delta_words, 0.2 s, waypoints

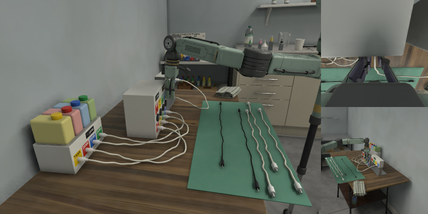R 36 343 1012, -8 100 3, 24 -1 97, 16. Base. Camera 1229, -1 37 93, 100 4 0

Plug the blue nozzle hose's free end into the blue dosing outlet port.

R near 1 open 11 B500500500
